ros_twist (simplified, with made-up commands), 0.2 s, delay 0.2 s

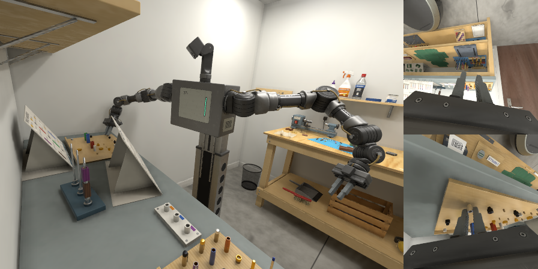R 243 -739 892, 55 27 -79, -44 90 0, 12. L 94 702 975, 59 -32 -74, 54 84 7, 22. Base. Camera 917 616 1341, -79 -55 -28, -59 80 9

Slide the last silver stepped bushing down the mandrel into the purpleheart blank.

right_twist: {linear: {x: 0.093, y: 0.112, z: 0.102}, angular: {x: 0.00, y: -0.01, z: 0.08}}
right_gripper: {position: 0.009}
left_twist: {linear: {x: 0.000, y: 0.000, z: 0.000}, angular: {x: 0.00, y: 0.00, z: 0.00}}
left_gripper: {position: 0.022}
cmd_vel: {linear: {x: 0.000, y: 0.000}, angular: {z: 0.00}}
